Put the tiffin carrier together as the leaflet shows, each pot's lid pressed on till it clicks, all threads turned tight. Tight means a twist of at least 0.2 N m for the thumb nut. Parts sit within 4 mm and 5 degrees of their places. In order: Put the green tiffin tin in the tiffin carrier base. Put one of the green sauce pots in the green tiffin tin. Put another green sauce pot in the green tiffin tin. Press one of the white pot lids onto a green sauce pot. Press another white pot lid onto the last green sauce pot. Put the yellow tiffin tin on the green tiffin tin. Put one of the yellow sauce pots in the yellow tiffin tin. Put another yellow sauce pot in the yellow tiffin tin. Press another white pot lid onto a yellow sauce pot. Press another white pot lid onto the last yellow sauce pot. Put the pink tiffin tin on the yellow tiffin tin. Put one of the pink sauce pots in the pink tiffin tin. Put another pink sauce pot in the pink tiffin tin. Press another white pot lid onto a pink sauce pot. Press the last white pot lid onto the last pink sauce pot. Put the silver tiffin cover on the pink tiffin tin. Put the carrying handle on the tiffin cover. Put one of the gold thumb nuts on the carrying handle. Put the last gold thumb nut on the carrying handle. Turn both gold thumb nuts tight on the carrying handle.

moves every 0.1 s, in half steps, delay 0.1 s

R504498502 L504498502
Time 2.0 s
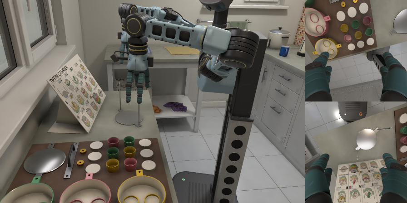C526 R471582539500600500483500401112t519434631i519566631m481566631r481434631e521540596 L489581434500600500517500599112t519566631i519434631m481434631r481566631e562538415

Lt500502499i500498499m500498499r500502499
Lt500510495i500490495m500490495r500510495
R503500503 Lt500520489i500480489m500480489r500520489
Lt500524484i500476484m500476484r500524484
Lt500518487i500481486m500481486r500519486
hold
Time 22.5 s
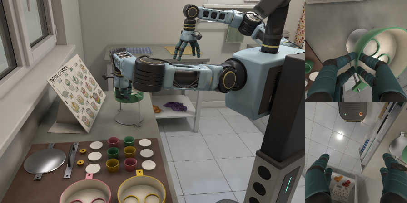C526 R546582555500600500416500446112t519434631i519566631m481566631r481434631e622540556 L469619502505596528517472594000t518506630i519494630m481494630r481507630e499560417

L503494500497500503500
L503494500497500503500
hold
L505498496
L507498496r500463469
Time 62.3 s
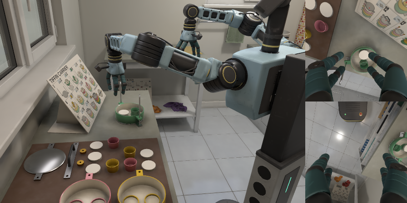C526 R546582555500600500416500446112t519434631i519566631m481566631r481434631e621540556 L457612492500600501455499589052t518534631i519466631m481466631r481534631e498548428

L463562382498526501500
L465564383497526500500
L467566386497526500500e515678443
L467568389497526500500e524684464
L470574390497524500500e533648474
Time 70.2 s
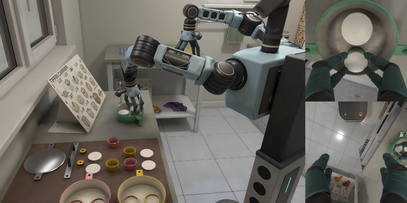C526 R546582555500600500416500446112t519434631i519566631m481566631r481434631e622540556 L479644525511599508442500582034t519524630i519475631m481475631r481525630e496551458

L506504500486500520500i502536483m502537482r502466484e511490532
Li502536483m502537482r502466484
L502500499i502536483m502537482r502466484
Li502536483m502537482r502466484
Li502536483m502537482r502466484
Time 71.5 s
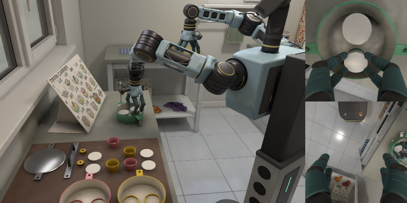C526 R546582555500600500416500446112t519434631i519566631m481566631r481434631e621540556 L479646525500600500442500582034t519524630i519475631m481475631r481525630e497549462

L502518499i502536483m502537482r502466484
Li502536483m502537482r502466484
Lt500477491m500536482r500465483
hold
hold
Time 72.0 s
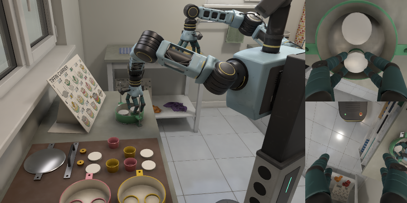C526 R546582555500600500416500446112t519434631i519566631m481566631r481434631e621540556 L479646525500600500442500582034t520524630i519475631m481475630r481525630e497550463

hold
hold
hold
hold
hold
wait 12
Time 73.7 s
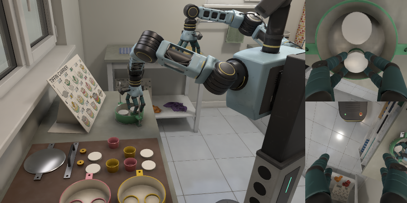C526 R546582555500600500416500446112t519434631i519566631m481566631r481434631e621540556 L479646525500600500442500582034t520524630i519475631m481475630r481525630e497550463

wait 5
L503510497
L503506497t499482494i500529489m500528489r500472489
L503502497t500494498i500510497m500510497r500490497
L503494497t500501500i500499500m500499500r500501500
L506472498t500503500i500497500m500497500r500503500
L506444498t500504500i500496500m500496500r500504500
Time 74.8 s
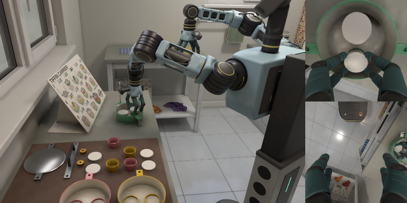C526 R546582555500600500416500446112t519434631i519566631m481566631r481434631e621540556 L479645525500600500442500582039t520527630i519472631m481472631r481527631e497549462

L504406499
L503382497
L503366497t499502500m500498500r500502500
L503362497t499502501i500499500
L504370499i500499500
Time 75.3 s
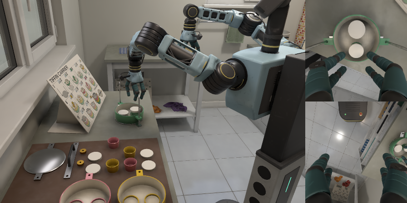C526 R546582555500600500416500446112t519434631i519566631m481566631r481434631e622540556 L479618525500600501442499582046t519531630i519469631m481469630r481531631e500539455

L503386500t499501501
L503424500r500501500
hold
hold
hold
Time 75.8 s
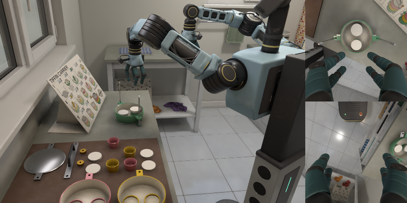C526 R546582555500600500416500446112t519434631i519566631m481566631r481434631e621540556 L479606525500600500442500582047t519532631i519469631m481469630r481531631e503535453

hold
L504498499 B501499501
B508494508
B519485520
B529477531
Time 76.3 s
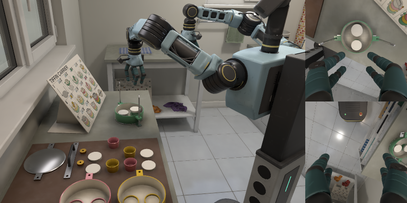C526 R544582556500600501417500444112t519434631i519566631m481566631r481434631e620540561 L478606524500600501440500580047t519532631i519469631m481469630r481531631e503535455

B532475534
B526480527
B513490513
hold
hold
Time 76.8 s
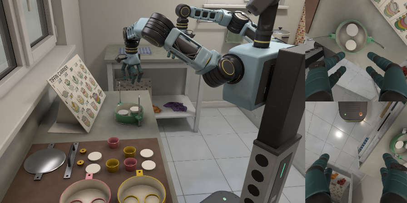C526 R538583566500600499421500438112t519434631i519566631m481566631r481434631e614540573 L475606529500600499434501576047t519532631i519469631m481469630r481531631e505535458

hold
hold
hold
hold
hold
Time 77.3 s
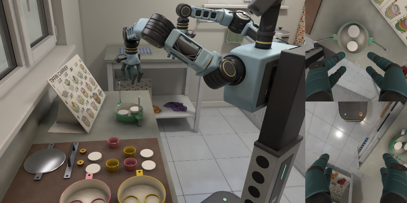C526 R538582565500600500421500438112t519434631i519566631m481566631r481434631e613540573 L475606528500600500435500576047t519532631i519469631m481469630r481531631e505535459

hold
hold
hold
hold
L503498476499500498500t500494500i500505500m500505500r500495500
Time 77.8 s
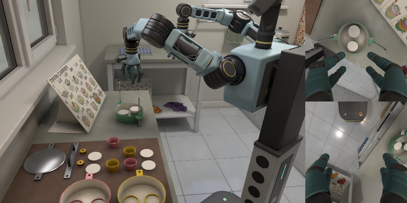C526 R538582564500600500421500438112t519434631i519566631m481566631r481434631e613540573 L475606528500600500434500576047t519532631i519469631m481469630r481531631e505535459

L506498445497500497500t500497500i500503500m500503500r500497500
L508498407495498497500t500489497i500517496m500517496r500483496
L509498383495496497500t500495500i500504500m500504500r500496500
L507498369493494495500t500496501i500503501m500503501r500497501
L508498363493494495500t500498501i500501502m500501502r500499502
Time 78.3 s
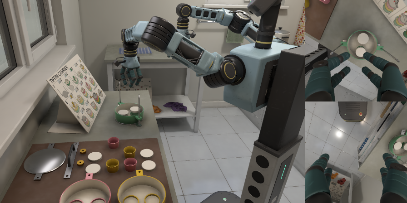C526 R538582564500600500421500438112t519434631i519566631m481566631r481434631e613540573 L476606509502600498433503574029t519523631i519478630m481478630r481523630e506537441

L509500362493494495500t500495499i500508499m500507499r500492499
L511502360493492495500t500485494i500523491m500523491r500477491
L512510362492494494500t500497499i500505499m500505499r500495499
L512516365491494495500t500504502i500494502m500494502r500506502e551520415
L512522365491494495500
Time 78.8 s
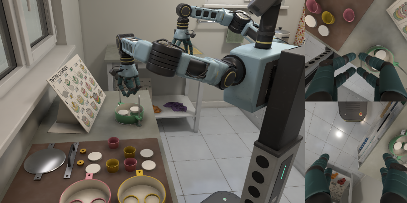C526 R538582564500600500421500438112t519434631i519566631m481566631r481434631e613540573 L477608480506600495430508571013t519516629i519488629m481487628r481513628e512549416

L512524362491492495500
L512524359492492494500m500497501
L509524359493492495500
L509524359493492495500
L508526360493492495500
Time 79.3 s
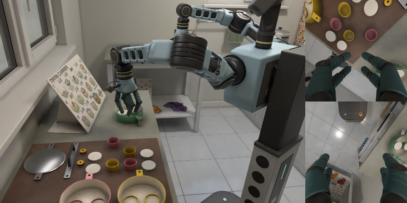C526 R538582564500600500421500438112t519434631i519566631m481566631r481434631e613540573 L478614448511599491426514566023t519520631i519481631m481480631r481519631e528540406

L509526362493492495500
L509524362493492495500
L511524360493492495500
L509524359493492495500
L508526360493492495500
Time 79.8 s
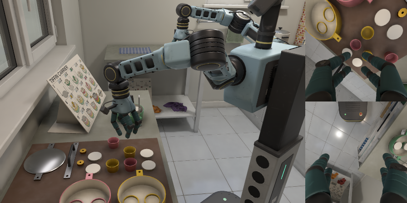C526 R538582564500600500421500438112t519434631i519566631m481566631r481434631e613540573 L479619422515598489424519562023t519520631i519481631m481480631r481519631e538537402

L508530363493494495500
L508544373493496495500
L510556387493498495500
L506562420492498496500
L504558449493500498500
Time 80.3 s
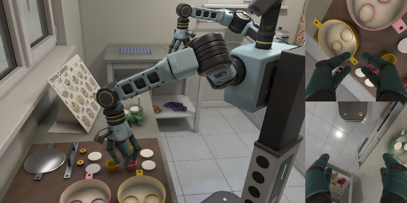C526 R538582564500600500421500438112t519434631i519566631m481566631r481434631e613540573 L480630397520597486423524559023t519520631i519481631m481480631r481520631e538540400

L503540476e482522497
L502518490497500500500
R504498499
hold
L504498499
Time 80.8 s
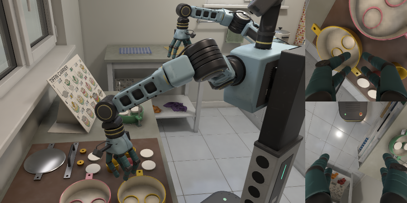C526 R538582564500600500421500438112t519434631i519566631m481566631r481434631e613540573 L480635394520597484423526558023t519520631i519481631m481480631r481520631e536543400

L503502497
L502516496
L501532492500502500500
L500548494
L502554496
L502548499
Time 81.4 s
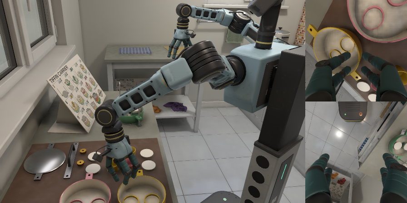C526 R538582564500600500421500438112t519434631i519566631m481566631r481434631e613540573 L480641393521597484423526559023t519520631i519481631m481480631r481520631e533546400

L503536500
L503520500
hold
hold
Lt500495500i500504500m500504500r500496500
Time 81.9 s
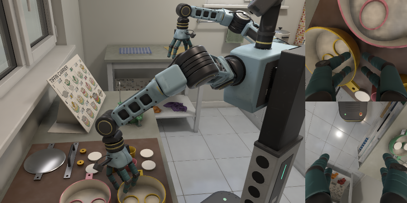C526 R538582564500600500421500438112t519434631i519566631m481566631r481434631e613540573 L480647393521597484423526559023t519520631i519481631m481480631r481520631e531548401

hold
Lt500495500i500504500m500504500
Lt500495500i500504500m500504500r500496500
Lt500495500i500504500m500504500
Lt500495500i500504500m500504500r500496500
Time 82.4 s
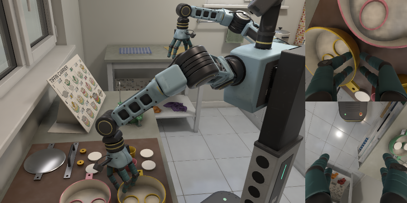C526 R538582564500600500421500438112t519434631i519566631m481566631r481434631e613540573 L480647393520597484423526559011t519513631i519486631m481485631r481515631e531548401

Lt500495500i500504500m500504500r500496500
Lt500495500i500504500m500504500
Lt500495500i500504500m500504500r500496500
Lt500500499i500504500m500504500
Lt500501499i500499500m500499500r500496500
Lr500496501
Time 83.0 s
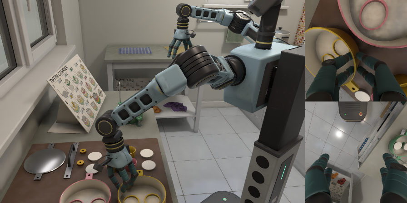C526 R538582564500600500421500438112t519434631i519566631m481566631r481434631e613540573 L480647393520597484423526559003t519508631i519489631m481489631r481507631e531548400

Lt500499500i500502499m500502499r500500499
Lt500489495i500518492m500517492r500486492
Lt500480489i500531481m500531482r500473482
Lt500476484i500537473m500536473r500466474
Lm500535474r500467475
Lt500477486
Lt500478486
hold
L503498500
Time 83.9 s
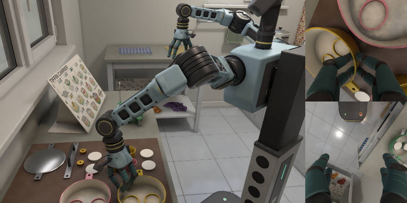C526 R538582564500600500421500438112t519434631i519566631m481566631r481434631e613540573 L480647393520597484423526559000t519505629i519493630m481493630r481506629e531548400

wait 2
L503472500
L503444500
L504410505
L507388512e538462499
L512384539499498498500t499479487i500536472m500535473r500469477e538460502
L517392570499494498500t499482489i500538471m500537471r500472480
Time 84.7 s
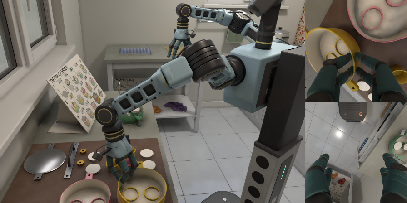C526 R538582564500600500421500438112t519434631i519566631m481566631r481434631e613540573 L481630395520597484423525559000t519502627i519491632m481491631r481502627e538541400

L521412597499490498500
L524426613500486497500t499483490i500538470m500538470r500473482
L525438620502484499500
L528442623502482499500
L527444626502482499500e490498506
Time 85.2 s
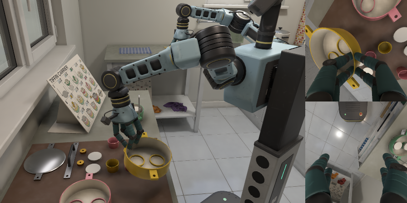C526 R538582564500600500421500438112t519434631i519566631m481566631r481434631e613540573 L484615415521597485419525552000t519502627i519491632m481491631r481503627e542533403

L526444624500482497500e482510500
L523448627502482499500t499483491i500539469m500538469r500474483e469514503
L518452626502480499500
L510462630502480499500
L506472634502480499500
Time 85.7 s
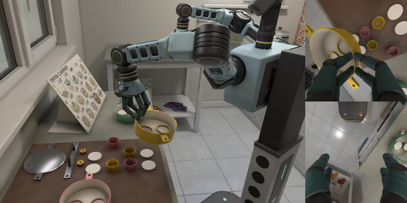C526 R538582564500600500421500438112t519434631i519566631m481566631r481434631e613540573 L489604442522597488412525541000t519502628i519491632m481491631r481503627e536534405

L505484637503482497500t499484491i500539468m500539468
L509494638503482497500
L521498637503482497500r501475484
L531500636502482499500
L542500634502482499500
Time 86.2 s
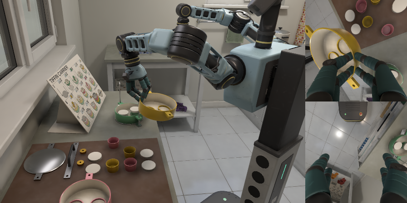C526 R538582564500600500421500438112t519434631i519566631m481566631r481434631e613540573 L491601471524597491408526529000t519502628i519491632m481491631r481503627e520537415

L550500631503482497500e446498572
L553500625504484499500t499484492i501540467r501475485
L551498619504486499500
L541498601504490499500m501539467
L529498581
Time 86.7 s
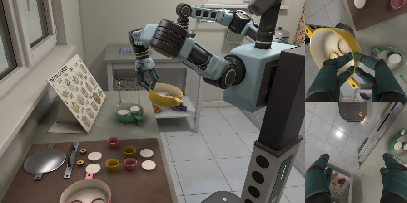C526 R538582564500600500421500438112t519434631i519566631m481566631r481434631e613540573 L500602498524597493405525519000t519502628i519491632m481491631r481503628e512533432

L517500548
hold
L505498506t499485492i501540466m501539467r501476486
hold
hold
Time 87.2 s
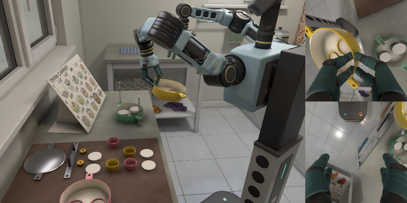C526 R538582564500600500421500438112t519434631i519566631m481566631r481434631e613540573 L503602506525597495405525518000t519502628i519491632m481491631r481503628e511531437

hold
B500503500
L502498499500500497500i501540465m501539466r501477486 B500506500
L500498497 B500506499
hold
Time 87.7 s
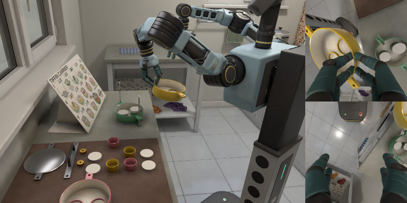C526 R537582564500600500421500438112t519434631i519566631m481566631r481434631e612540572 L502602506525597495405526518000t519502628i519491632m481491631r481503628e509531436

hold
hold
Lt499486493i501540464m501540465r501477487
hold
hold
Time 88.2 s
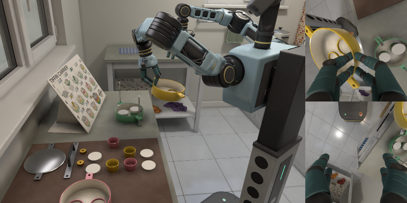C526 R537582564500600500421500438112t519434631i519566631m481566631r481434631e612540572 L502602506526597495405526518000t519503628i519491632m481491631r481503628e509531436

hold
Lm501540464r501478487
Li501541463m501540464r501478487
Li501541463m501540464r501478487
Li501541463m501540464r501478488
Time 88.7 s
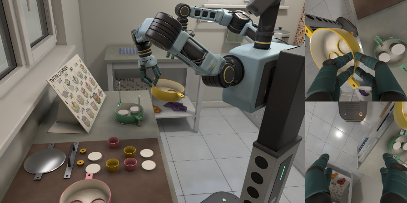C526 R537582563500600500421500438112t519434631i519566631m481566631r481434631e612540572 L501602505526597495405526518000t519503628i519491632m481491631r481503628e509531436

hold
hold
L506496498 B502500500
L510496494t499486494i501541463m501540464r501478489 B505500501
L515498490i501541462m501540463r501478488 B508500502
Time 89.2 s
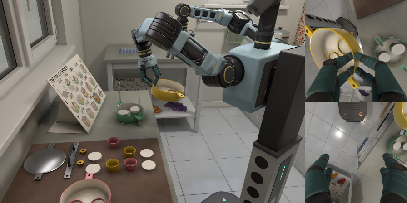C526 R537582563500600500421500438112t519434631i519566631m481566631r481434631e612540572 L501602505526597495405526518000t519503628i519491632m481492631r481503628e509531437

L518500487i501541462m501540463r501478488 B510500503
L520498483499502498500i501541462m501540463r501478488 B513500503
L524496479i501541462m501540463r501478488 B514500504
L526496478i501541462m501540463r501478489 B515499504
L527498480500502500500i501541462m501540463r501479489 B515499504
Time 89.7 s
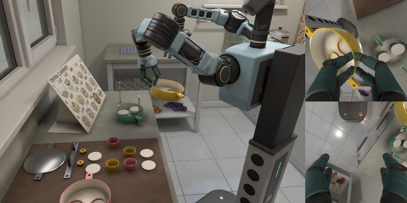C526 R532582567500600500422500437112t519434631i519566631m481566631r481434631e606540577 L501602506526596495405526518000t519503629i519491632m481492631r481503628e507532436

L526498478500502500500i501541462m501540463r501479489 B515500503
L523496481i501541461m501540462r501479488 B513500503
L520498483t498486494i501541461m501540462r501479489 B510500503
L517496486499502498500i501541461m501540462r502479489 B508500502
L515496490i501541461m501540462r502479489 B505500501
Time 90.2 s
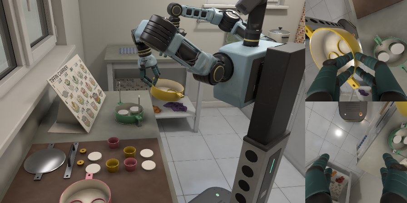C526 R526582572500600500423500436112t519434631i519566631m481566631r481434631e602540582 L501602506526597495405526518000t519503629i519491632m481492631r481503628e505533435

Li501541461m501540462r501479489
Li501541461m501540462r501479489
Li501541461m501540462r501479489
Li501541461m501540462r501479489
Lt499487494i501541461m501540462r501479489
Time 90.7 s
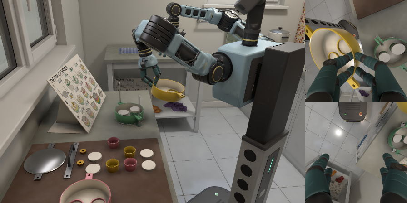C526 R526582572500600500423500436112t519434631i519566631m481566631r481434631e601540583 L502602505526597495405526518000t519503629i519491632m481492631r481503628e505533435

Li501541461m501540462r501479489
Li501541460m501541461r501479489
Li501541461m501541461r501479489
Li501541461m501541461r501479489
Li501541461m501541461r501479489
Li501541461m501541461r501479489
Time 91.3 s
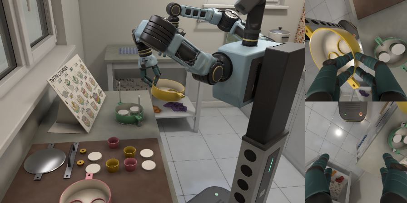C526 R526582572500600500423500436112t519434631i519566631m481566631r481434631e601540583 L501602505526597495405526518000t519503629i519491631m481492631r481503629e505533435

Li501541461m501541461r501479489
Li501541461m501541461r501479489
L487494506500500494500i501541461m501541461r501479489
L460490515500498487500i501541461m501541461r501479489
L425488526499498483500i501541461m501541461r501479489
L399492535499498483500i501541461m501541461r501479489
L381496542498500486500i501541461m501541461r501479489
L376498545499500490500i501541461m501541461r501479489
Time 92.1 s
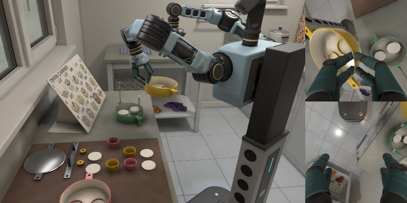C526 R526582572500600500423500436112t519434631i519566631m481566631r481434631e601540583 L486600511536593494408536517000t519503629i519491631m481492631r481503629e499534447

L374498546500500494500i501541461m501541461r501479489
L374498546i501541461m501541461r501479489
L383510544i501541461m501541461r501479489
L397530539i501541461m501541461r501479489
L427550528i501541461m501541461r501479489
